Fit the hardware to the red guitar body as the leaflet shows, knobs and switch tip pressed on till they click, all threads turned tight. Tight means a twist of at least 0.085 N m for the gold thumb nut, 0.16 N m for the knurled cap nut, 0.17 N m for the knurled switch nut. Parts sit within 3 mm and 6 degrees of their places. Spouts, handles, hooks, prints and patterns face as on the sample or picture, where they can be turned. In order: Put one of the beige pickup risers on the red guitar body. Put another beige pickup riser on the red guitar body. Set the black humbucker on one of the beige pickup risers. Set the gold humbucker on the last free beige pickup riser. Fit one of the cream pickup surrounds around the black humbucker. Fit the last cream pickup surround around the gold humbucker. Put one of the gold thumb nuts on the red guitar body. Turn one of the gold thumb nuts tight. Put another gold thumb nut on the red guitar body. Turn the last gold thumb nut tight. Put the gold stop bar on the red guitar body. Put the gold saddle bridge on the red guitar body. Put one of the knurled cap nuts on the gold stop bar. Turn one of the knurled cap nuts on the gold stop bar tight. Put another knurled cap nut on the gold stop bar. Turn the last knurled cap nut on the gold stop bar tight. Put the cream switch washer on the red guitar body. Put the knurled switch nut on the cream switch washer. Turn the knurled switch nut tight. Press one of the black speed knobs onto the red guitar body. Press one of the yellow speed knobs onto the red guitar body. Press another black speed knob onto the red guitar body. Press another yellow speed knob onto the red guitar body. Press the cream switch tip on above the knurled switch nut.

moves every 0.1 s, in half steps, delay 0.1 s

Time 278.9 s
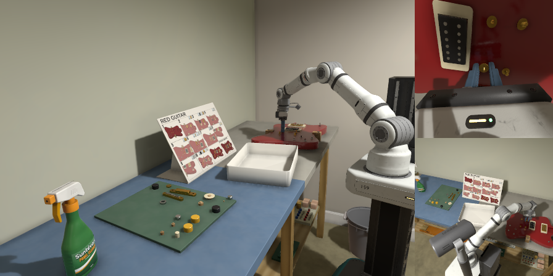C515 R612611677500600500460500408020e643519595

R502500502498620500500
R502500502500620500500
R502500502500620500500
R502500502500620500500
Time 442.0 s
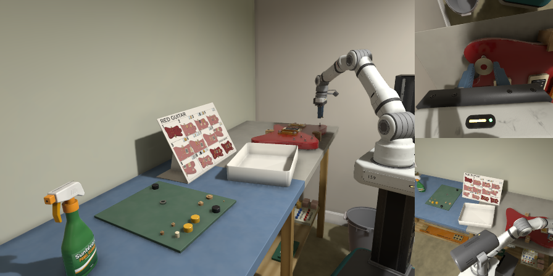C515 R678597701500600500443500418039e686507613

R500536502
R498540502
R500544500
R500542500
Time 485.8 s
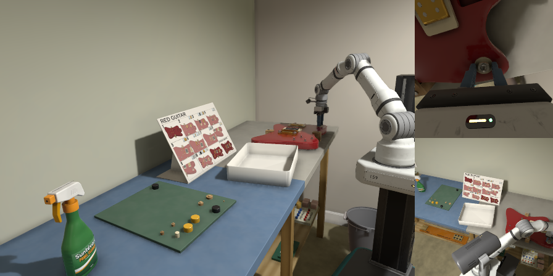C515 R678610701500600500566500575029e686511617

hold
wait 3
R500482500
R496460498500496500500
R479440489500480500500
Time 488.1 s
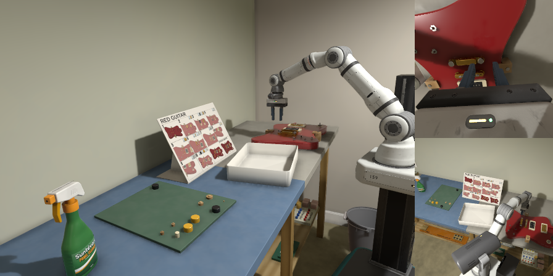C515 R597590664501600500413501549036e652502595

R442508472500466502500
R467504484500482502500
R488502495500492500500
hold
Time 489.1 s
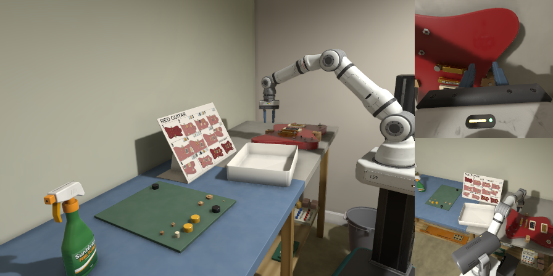C515 R586591659500600500404500529036e646505593

B516500504
B522500506
B527500508
B532500511
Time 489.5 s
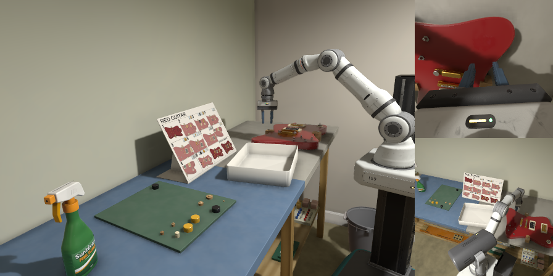C515 R582591655500600500404500529036e641505589

B537501514
B542501516
R498500496 B547501517
B551501518
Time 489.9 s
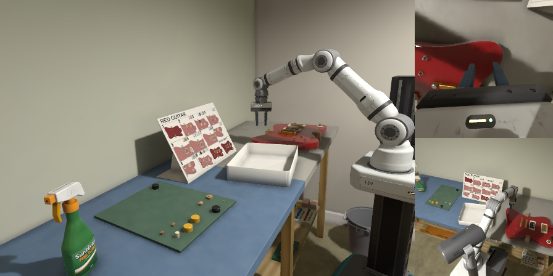C515 R570591643500600500404500528036e630505577

B553501519
B556501520
R500500500 B559501520
B562502521
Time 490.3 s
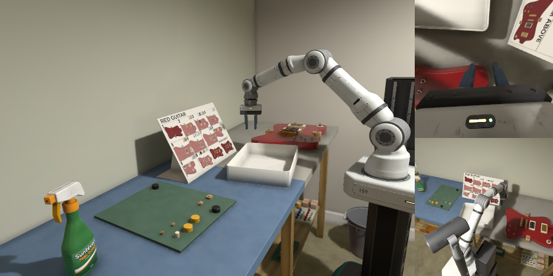C515 R552591624500600500403500525036e614505560

R498500498 B563502522
B564502522
B564502521
B565502520
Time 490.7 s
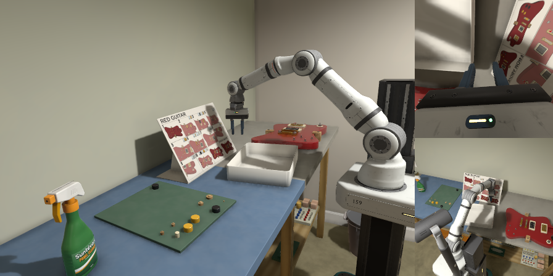C515 R531591600500600500402500522036e596505538

B564502520
B563503519
B561503518
R502500502 B559503516
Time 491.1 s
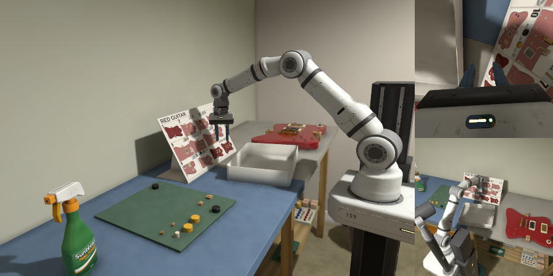C515 R511591574500600500402500518036e578505516

B556503514
B553503512
B549502511
B545502508
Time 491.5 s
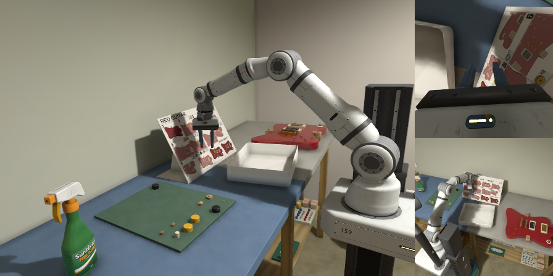C515 R493591550500600500401500514036e562505494

B541502506
B537502505
B532502502
B526502500
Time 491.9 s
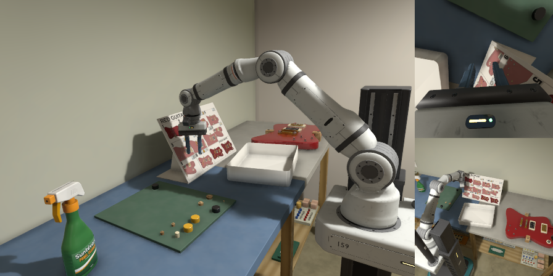C515 R480591532500600500401500511036e551505478

B521502499
B516502499
B510502499
hold
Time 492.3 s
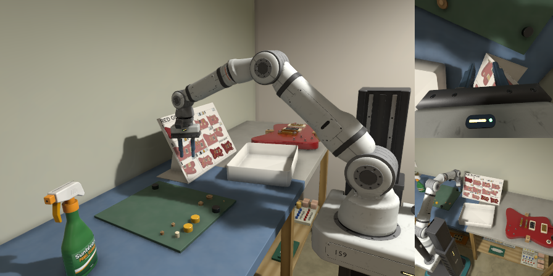C515 R474591524500600500401500510036e546505471

hold
hold
hold
R483498489 B500500500
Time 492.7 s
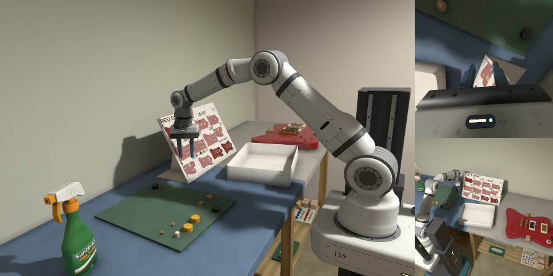C515 R474591523500600500401500510036e545505470

R464494478
R437494464
R417498458500502500500
R400522469
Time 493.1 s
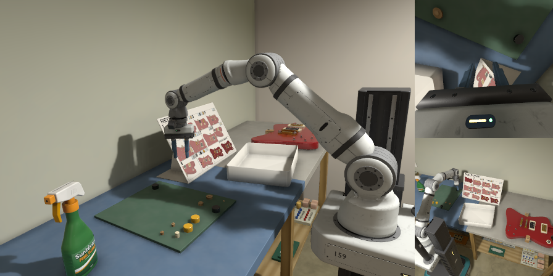C515 R467590519500600500401500510036e541507469

R393550484500502500500
R406574499
R426580505
R454568505500502502500
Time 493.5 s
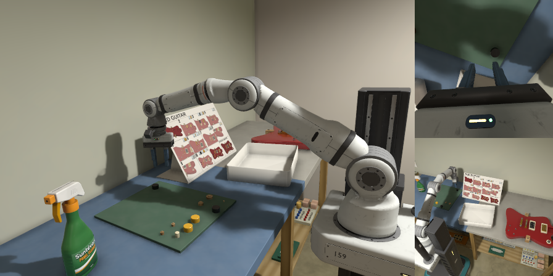C515 R447599515501600500401501512036e527526470

R476552504
R492528503
hold
R500500500
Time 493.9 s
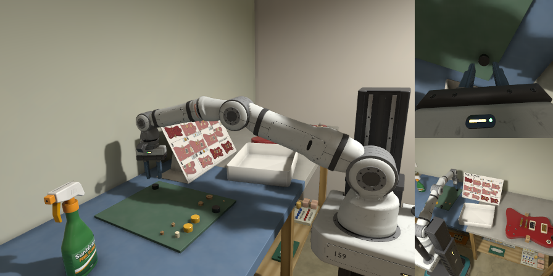C515 R440610516500600500401500512036e521539471

hold
R500502500
R500510500
R500520502
R500534502
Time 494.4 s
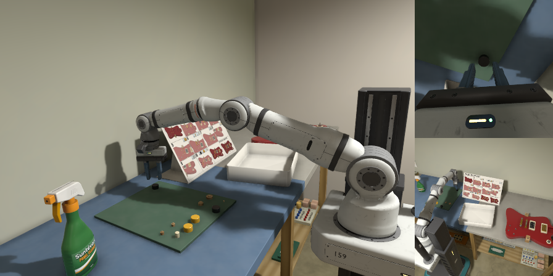C515 R440611516500600500401500512036e521539471

R500540500
R500534500
R500524500
R500512500
